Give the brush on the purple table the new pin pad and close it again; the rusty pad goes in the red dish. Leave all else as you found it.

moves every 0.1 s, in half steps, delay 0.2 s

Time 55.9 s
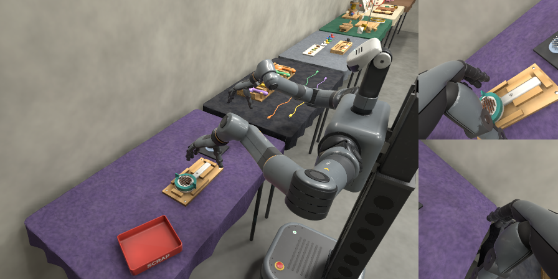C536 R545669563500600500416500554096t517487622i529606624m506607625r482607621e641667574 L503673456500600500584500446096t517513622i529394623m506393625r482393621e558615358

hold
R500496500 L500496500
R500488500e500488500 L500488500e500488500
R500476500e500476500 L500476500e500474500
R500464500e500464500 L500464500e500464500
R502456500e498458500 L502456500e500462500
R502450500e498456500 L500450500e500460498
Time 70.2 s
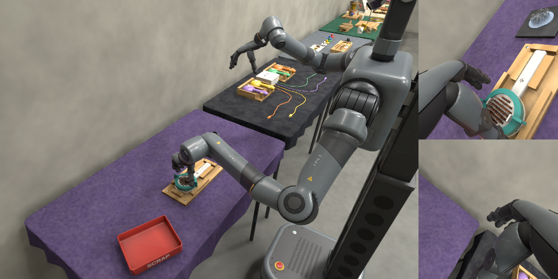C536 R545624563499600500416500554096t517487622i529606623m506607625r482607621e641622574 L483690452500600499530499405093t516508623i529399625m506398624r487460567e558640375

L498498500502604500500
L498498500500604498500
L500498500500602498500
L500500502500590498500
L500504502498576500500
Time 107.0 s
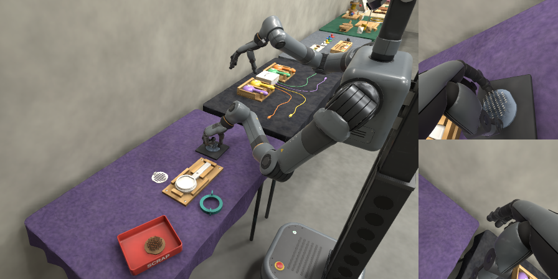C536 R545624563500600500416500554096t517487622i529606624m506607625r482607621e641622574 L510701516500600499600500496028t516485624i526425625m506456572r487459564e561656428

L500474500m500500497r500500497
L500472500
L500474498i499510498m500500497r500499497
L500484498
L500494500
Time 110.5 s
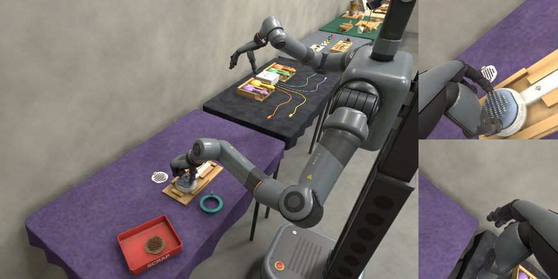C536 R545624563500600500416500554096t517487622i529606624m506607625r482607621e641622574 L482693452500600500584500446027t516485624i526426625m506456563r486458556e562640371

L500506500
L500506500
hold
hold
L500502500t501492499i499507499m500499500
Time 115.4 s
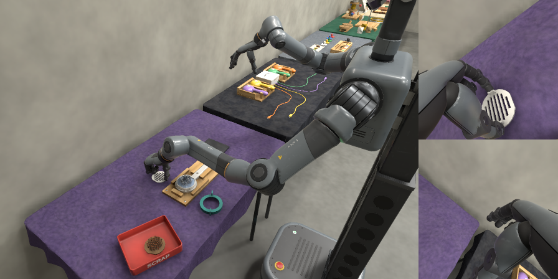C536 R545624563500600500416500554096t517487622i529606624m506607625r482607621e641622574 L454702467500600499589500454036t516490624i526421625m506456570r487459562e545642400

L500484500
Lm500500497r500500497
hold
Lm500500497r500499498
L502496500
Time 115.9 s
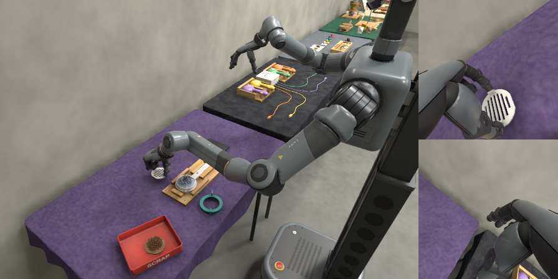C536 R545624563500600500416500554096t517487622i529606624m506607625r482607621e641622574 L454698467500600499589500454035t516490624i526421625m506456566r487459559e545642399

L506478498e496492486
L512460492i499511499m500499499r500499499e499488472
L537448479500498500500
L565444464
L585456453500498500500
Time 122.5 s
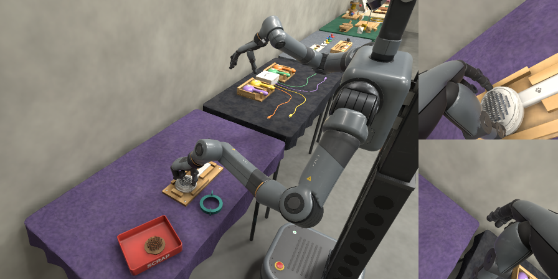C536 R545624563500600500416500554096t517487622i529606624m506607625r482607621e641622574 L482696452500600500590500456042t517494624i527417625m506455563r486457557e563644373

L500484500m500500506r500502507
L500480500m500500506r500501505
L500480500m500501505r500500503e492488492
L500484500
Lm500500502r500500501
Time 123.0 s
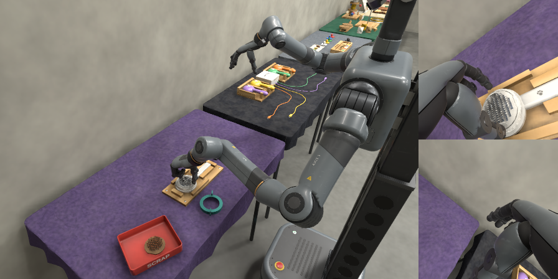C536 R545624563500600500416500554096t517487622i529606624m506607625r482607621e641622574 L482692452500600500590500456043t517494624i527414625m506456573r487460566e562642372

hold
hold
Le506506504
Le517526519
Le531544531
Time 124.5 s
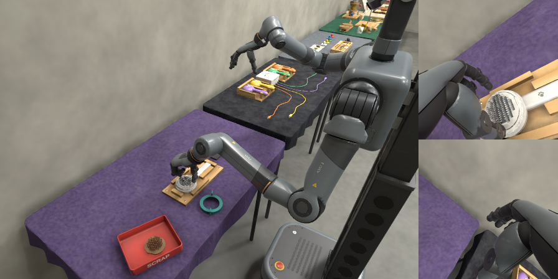C536 R545624563500600500416500554096t517487622i529606623m506607625r482607621e641622574 L482691452500600500590500455043t517494624i527414625m506456575r487460566e575658389

L514498490
L531494477500498500500
L549492461500492500500
L564490450500486500500
L572492444500484500500
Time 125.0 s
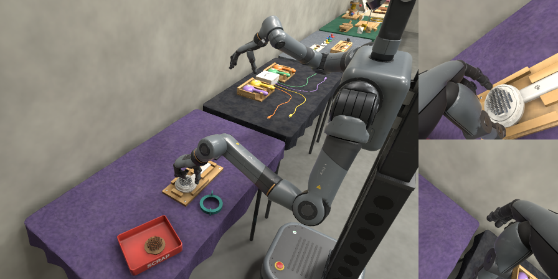C536 R545624563500600500416500554096t517487622i529606624m506607625r482607621e641622574 L486690449500600500590500457043t517494624i527414625m506456575r487460567e578658386

L574498442500482500500
L570510448500484500500
L557520456500488500500
L535528471500492498500
L514530486
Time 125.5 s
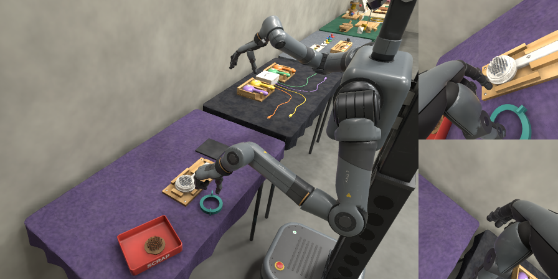C536 R545624563500600500416500554096t517487622i529606623m506607625r482607621e641622574 L505690434499600500596501471043t517494624i527414625m506456575r487460567e600658378

L504520498
L500508500498500500500
L500500500
hold
hold
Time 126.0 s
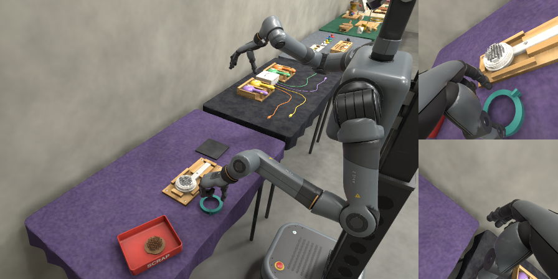C536 R545624563500600500416500554096t517487622i529606624m506607625r482607621e641622574 L508695431500600500596500473043t517494624i527414625m506456575r487460567e607657377

hold
Lt500501500i500499500m500500501
Lt500505500i501494500m500499511
Lt500511500i501490500m500485534
Lt500516499i502484499m500463546
Lt500514498i501489499m500443536
Li501492499m500456516
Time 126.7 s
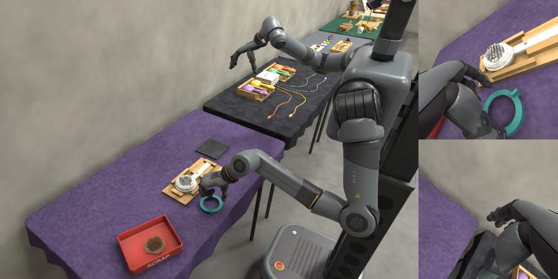C536 R545624563500600500416500554096t517487622i529606624m506607625r482607621e641622574 L508695431500600500596500473057t516501624i528406625m506451599r487460567e607657377

Li500496499m500473502
Lm500487499
Lm500493500
hold
L500502500t500495502i500502501m500503500
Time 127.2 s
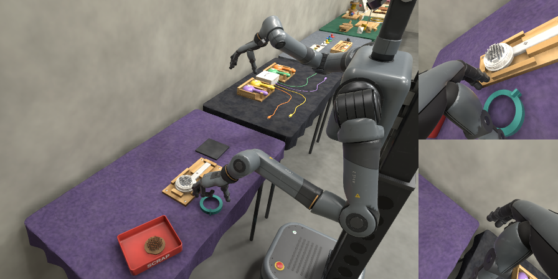C536 R545624563500600500416500554096t517487622i529606623m506607625r482607621e641622574 L508695431500600500596500473096t516513622i529394624m506395625r487460567e607657377

L500510500i500505501m500505500
L498522500
L498530500t500494501i500499500m500500501
L500536500t501500500i500499500m500501500
L500532500t500501500i500501501
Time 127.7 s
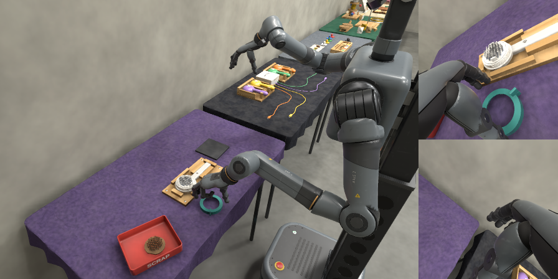C536 R545624563500600500416500554096t517487622i529606623m506607625r482607621e641622574 L508697431500600500596500473093t517508623i529399625m506397625r487460567e607657377

L500524500
L500512500t500501500i500501500
hold
hold
hold
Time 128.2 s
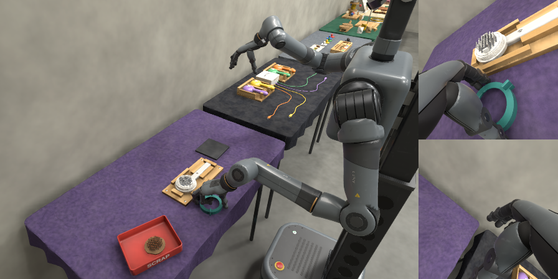C536 R545624563500600500416500554096t517487622i529606623m506607625r482607621e641622574 L508705431500600500596500473093t517508623i529399625m506399625r487460567e608658379

Lt500499500i500502500m500502500
L500500500t500496500i499505500m500505500
Lt500495500
Lt500495500i500505500m500505500
Lt500495500i500505500m500505500
Lt499500500i500501500m500505500
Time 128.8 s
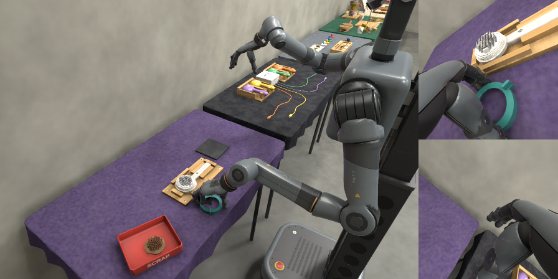C536 R545624563500600500416500554096t517487622i529606624m506607625r482607621e641622574 L508705431500600500596500473084t517503624i528404625m506403625r487460567e608658379

Lt500497500i500501500m500501500
Lt500492501i500502500m500501500r500500499
Lt501486502i500505501m500503500r500500497
L500498500t501486502i500506501m500506500
L500488500t501487501i499508501m500507500r500500497
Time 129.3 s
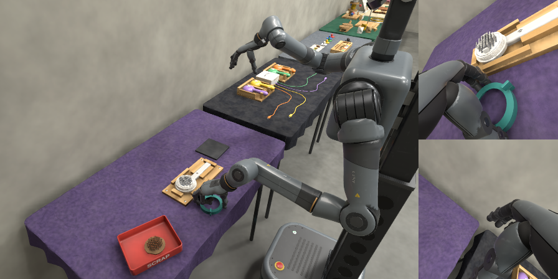C536 R545624563500600500416500554096t517487622i529606624m506607625r482607621e641622574 L508705431500600500596500473081t517503623i528405625m506405625r487460566e608658379

L500476500r500500497
L500472500
L502474498r500500497
L500482500
L500494500r500500497
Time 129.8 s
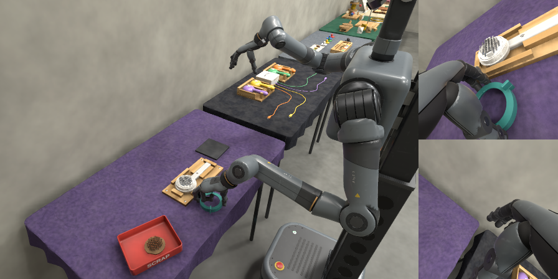C536 R545624563500600500416500554096t517487622i529606624m506607625r482607621e641622574 L508701431500600500596500473080t517501624i528405625m506405625r487460562e608657378

hold
hold
L498484502500498500500r500499499
L496468504500490500500
L486456512500472500500
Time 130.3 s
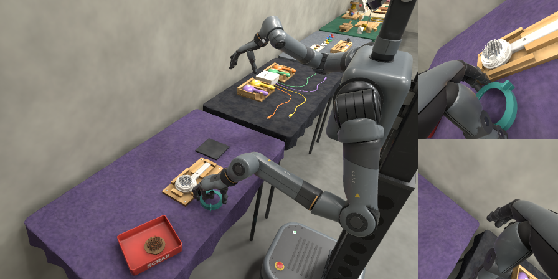C536 R545624563500600500416500554096t517487622i529606623m506607625r482607621e641622574 L508698431500600500596500473080t517501624i528405625m506405625r487460558e607657378

L475452521500454500500r500499499
L463456533500440498500
L455464541500432498500e429530596
L451474545500428500500e409516581
L447484546498428500500e398502571
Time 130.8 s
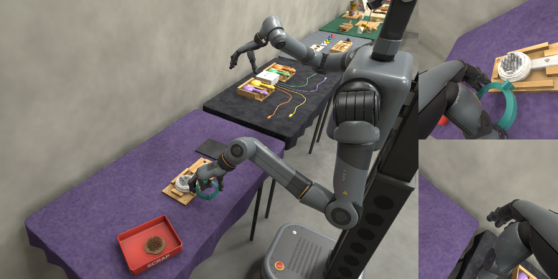C536 R545624563500600500416500554096t517487622i529606624m506607625r482607621e641622574 L503687436500600500600500505080t517501624i528405625m506405625r487458557e601663391

L445494546498428500500e400490575
L447500546500432500500e415484587
L455510541500448500500e440482578
L463518533500466500500
L477524519500484500500
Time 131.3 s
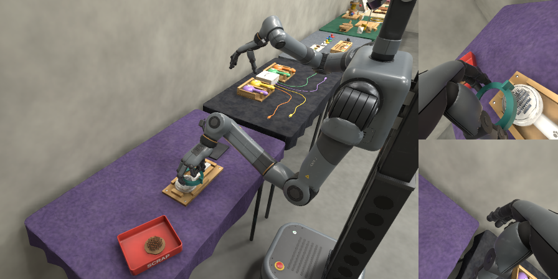C536 R545624563500600500416500554096t517487622i529606624m506607625r482607621e641622574 L487684449500600500571500570080t517501624i528405625m506405625r487458557e573662417

L492526506
L500516500500500502500
L502506500
hold
hold
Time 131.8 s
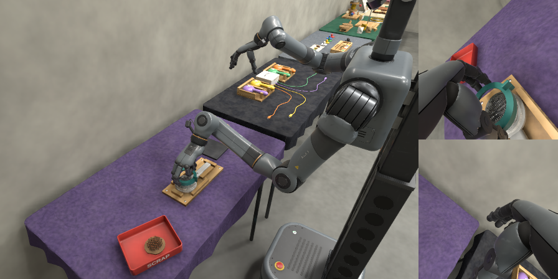C536 R545624563500600500416500554096t517487622i529606624m506607625r482607621e641622574 L483689453500600499563500578080t517501624i528405625m506405625r487458557e571661421

L498506500
L498512502
L500514502
L500514502
L500514502
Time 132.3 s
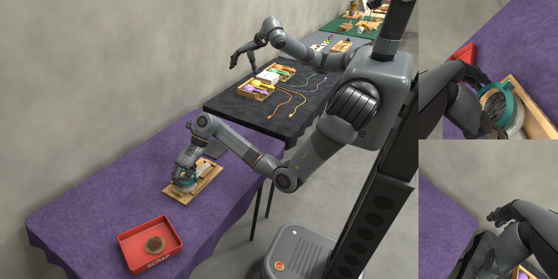C536 R545624563500600500416500554096t517487622i529606624m506607625r482607621e641622574 L483691453500600499563500578080t517501624i528405625m506405625r487458557e571661421

L500512500
L500510500
L500508500
L500506500
L500506498
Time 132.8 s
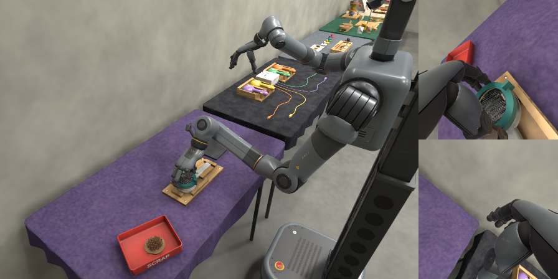C536 R545624563500600500416500554096t517487622i529606624m506607625r482607621e641622574 L483694453500600499563500578080t517501624i528405625m506405625r487458557e571661421

L502504496
L502504496
L500502496
L500502496
L500504498
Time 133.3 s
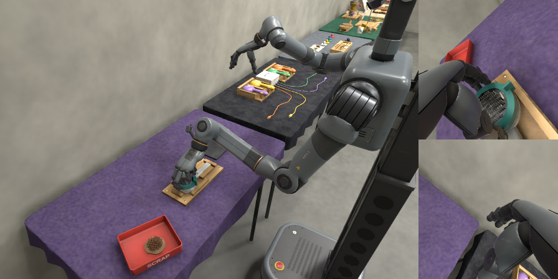C536 R545624563500600500416500554096t517487622i529606624m506607625r482607621e641622574 L483695453500600500563500577080t517501624i528406625m506405624r487458557e572662421

L500506498
L500506500
L500508502
hold
hold
L502494500504500504500e499502482
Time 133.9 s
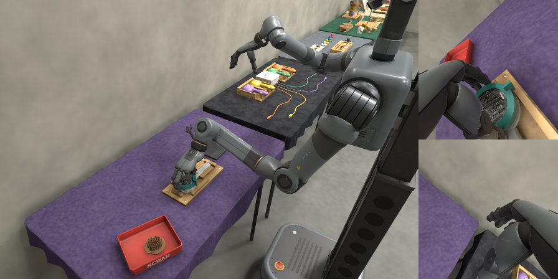C536 R545624563499600500416500554096t517487622i529606624m506607625r482607621e641622574 L483696453500600499563501578079t517501624i528406625m506406624r487458557e572661421

L502482498506500508500e497502470
L502474498506500510500e501502476
L504470500506500510500
L504482500504500506500
L500494502
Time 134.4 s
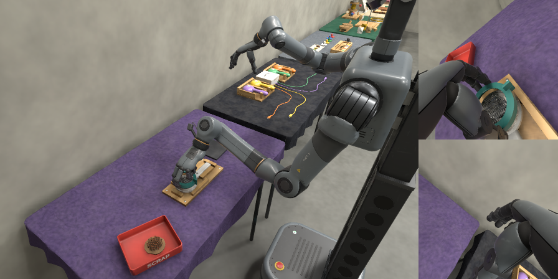C536 R545624563500600500416500554096t517487622i529606624m506607625r482607621e641622574 L483692453494600503563501578079t517501624i528406625m506406625r487458557e572662417

hold
hold
L500504500498500496500
L500508502498500494500
L500512502498500496500
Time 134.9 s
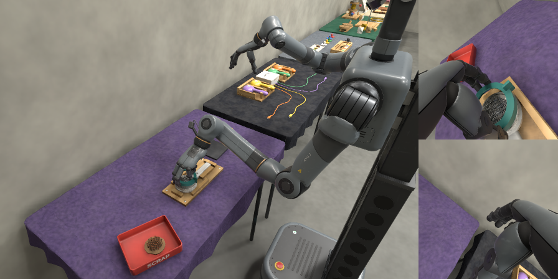C536 R545624563500600500416500554096t517487622i529606624m506607625r482607621e641622574 L483691453493600504563501578079t517501624i528406625m506406625r487458557e573662416

L500512502496500496500
L500510502e494498496
L500510500e492498488
L500508498
L500506498
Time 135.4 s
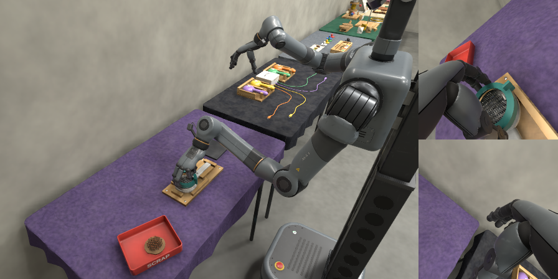C536 R545624563500600500416500554096t517487622i529606624m506607625r482607621e641622574 L483694453496600502563501578079t517501624i528406625m506406625r487458557e571662417

L500506500
L500506500
L500504498
L500504496
L500502496
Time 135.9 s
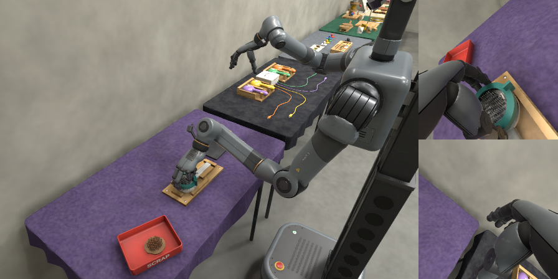C536 R545624563500600500416500554096t517487622i529606623m506607625r482607621e641622574 L483695453496600502563501578079t517501624i528406625m506406624r487458557e570661416

L500502496
L500502498
L500504500
L500504502
L502504502
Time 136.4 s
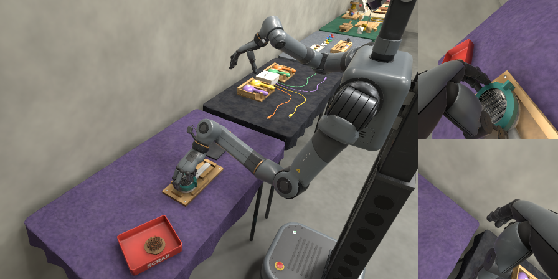C536 R545624563500600500416500554096t517487622i529606624m506607625r482607621e641622574 L483696453496600502563501578079t517502624i528406625m506406625r487458557e571662415

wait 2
Lt501483501i499509501m500508500
Lt502470500i499515501m500514500r500500501
L500504500498500496500t502459496i498521500m500520498
L500504502496502492500
L500506500498506492500t502459496i498522500r500499499
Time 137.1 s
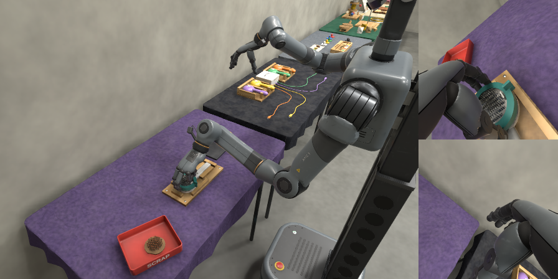C536 R545624563500600500416500554096t517487622i529606624m506607625r482607621e641622574 L483696453497600501563501578078t517500624i528406625m506406625r487458557e570661416

L500508500500514496500
L500508500500526498500
L500510498500536498500
L500510498500552498500
L500508498500568498500e514498426
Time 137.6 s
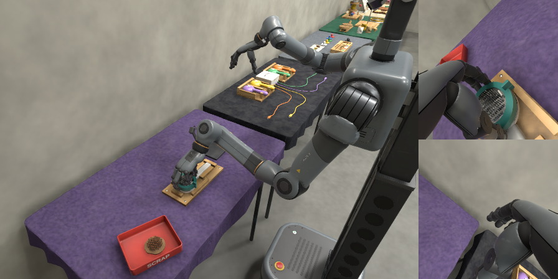C536 R545624563499600500416500554096t517487622i529606624m506607625r482607621e641622574 L483697453500600499573501568078t516500624i528406625m506406625r486457556e570661414

L498508498502582498500e513490410
L498508498502590498500e509480406
L500508498500596500500e501470406
L500508500500598500500e489460410
L500508500500598498500e473448415
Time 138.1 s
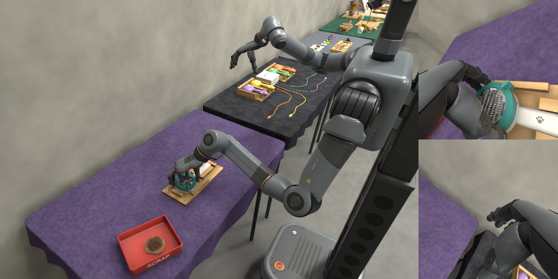C536 R545624563499600500416500554096t517487622i529606624m506607625r482607621e641622574 L483697453500600499600500504078t516500624i528406625m506406625r486457556e573659395

L500508500502596498500t504460496
L500508500502596498500
L500508500500596498500
L500508500500596498500e434432486
L500508500500596500500e440454512
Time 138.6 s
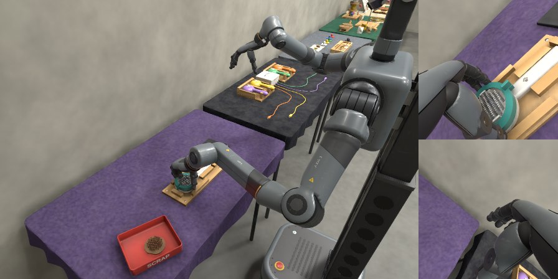C536 R545624563499600500416499554096t517487622i529606624m506607625r482607621e641622574 L483697453499600500565500424078t516500624i528406625m506406625r486457556e564644374

L500508500500596500500e441474536
L500508500500598498500
L502508502498598498500
L502508502498596500500
L502508502500584498500
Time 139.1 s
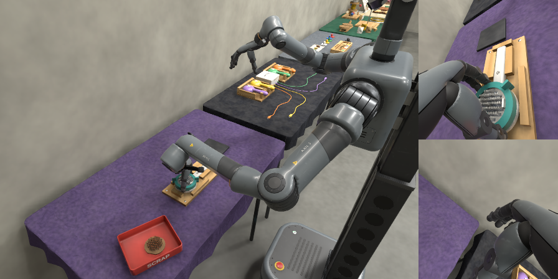C536 R545624563499600500416499554096t517487622i529606624m506607625r482607621e641622574 L483697453499600500481500402078t517500624i528406625m506406624r486457556e548633378

L502508502500570498500
L502508502498554500500
L502508502498538500500
L502508500498522500500
hold
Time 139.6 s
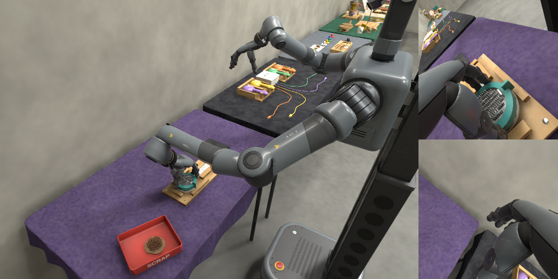C536 R545624563499600500416500554096t517487622i529606624m506607625r482607621e641622574 L483697453500600501423500436078t517500624i528406625m506406624r486457556e535629398

hold
L502506500t503469499i499516501m500515499
L500504500t501490501i500505501m500505500
L500502498t500501500i500499500m500499500
L500498498t500501500i500499500m500499500
L498486498t500501500i500498500m500498500
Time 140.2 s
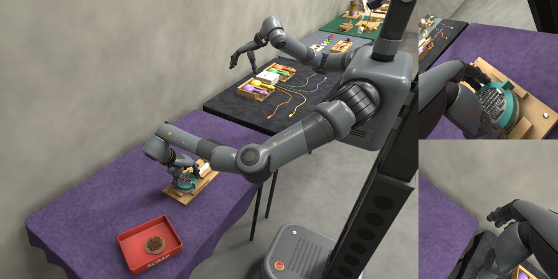C536 R545624563500600500416500554096t517487622i529606624m506607625r482607621e641622574 L483697453500600500421500439079t517501624i528405625m506406624r486457556e535629399

L498474498500498500500t500501500i500498500m500498500
L500466500500490500500t500504500i501495500m500494500r500501502
L502468500500478500500t500505500r500501505
L500476500500456500500r500501505
L500486500500436500500t500501500r500501505
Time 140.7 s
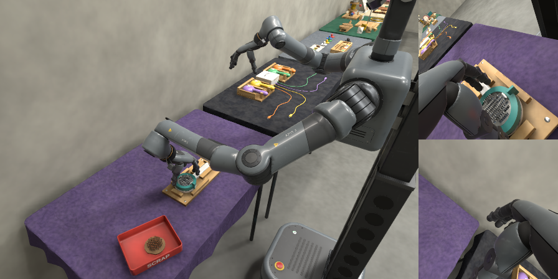C536 R545624563500600500416500554096t517487622i529606623m506607625r482607621e641622574 L483691453500600500427500432091t517507624i529399625m506399625r487458558e536628394

L500494500500416500500r500501505
L500498500502402500500r500501504e555502414
L502498500502398500500r500501503
L502500500500398500500
L502502502500400500500e551512454
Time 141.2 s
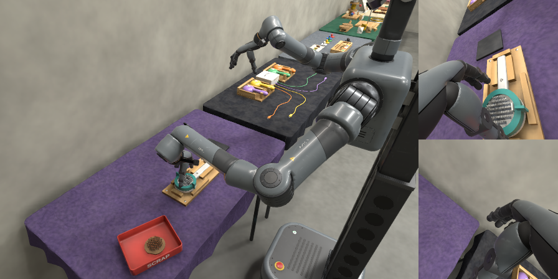C536 R545624563500600500416500554096t517487622i529606624m506607625r482607621e641622574 L482689453500600499488499401093t517508623i529399625m506398624r487459565e545629379

L502500502502404502500
L502500504502402502500e554558500
L500500502500398502500
L500500502500396502500
L500502502500394502500
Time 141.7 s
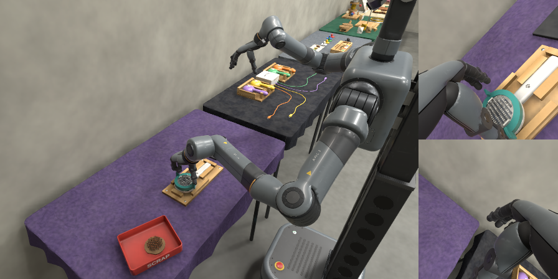C536 R545624563500600500416500554096t517487622i529606624m506607625r482607621e641622574 L483689453501600500579499439093t517508623i529399625m506398624r487460566e561640371

L500504502498394500500
L500502502498394500500
L500502502498404500500
L502506502496418500500
L504514502496440498500e488512564
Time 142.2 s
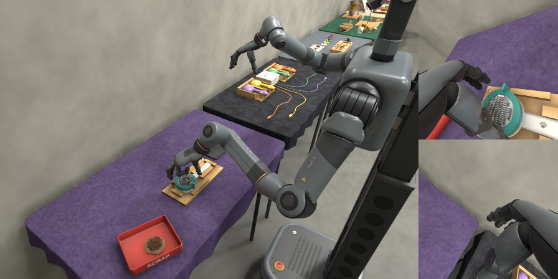C536 R545624563500600500416500554096t517487622i529606623m506607625r482607621e641622574 L483689453500600501595500530093t517508623i529399625m506398624r487460566e566656393

L502524502498462498500
L500530500498480500500
L502530500498492500500
L502520502
hold
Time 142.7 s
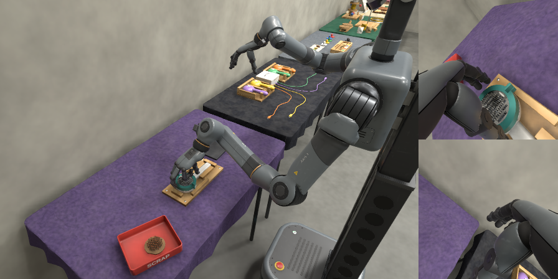C536 R545624563500600500416500554096t517487622i529606624m506607625r482607621e641622574 L483694454500600500580500560093t517508623i529399625m506398624r487460566e565658403

L500500500
hold
Lt500499500i500502500m500501500
Lt500495500i499506500m500505500
L500500500t500495500
Lt500495500i500501500m500505500
Lt500496500i500498500m500505500
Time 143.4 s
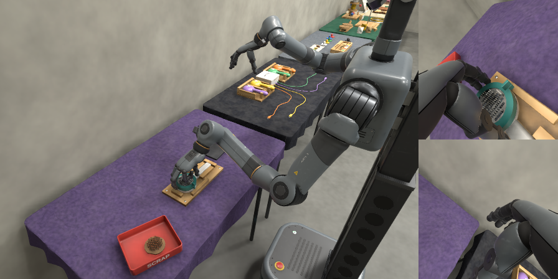C536 R545624563500600500416500554096t517487622i529606623m506607625r482607621e641622574 L483696454500600500580500560084t517503624i528404624m506402624r487460566e565658403

Lt500495500m500501500
Lt500490501i499507501m500505500
Lt501476501i499515502m500512500r500500497
L500500500t502462498i498521501m500521499
Lt502461496i499521500m500521498r500500497
L500502500t502460496m500521498r500500497
L500504500500506500500r500500497
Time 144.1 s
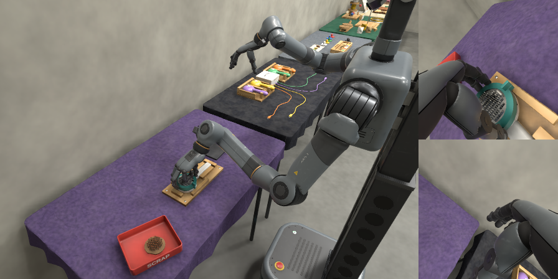C536 R545624563500600500416500554096t517487622i529606623m506607625r482607621e641622574 L483696454500600500580500560078t517499624i528405625m506405625r487460563e565658403

L502506500500512500500r500500497
L502506498500522500500r500500497
L502506498500532500500
L502506498500546500500r500499498
L500506498500562500500e506480430
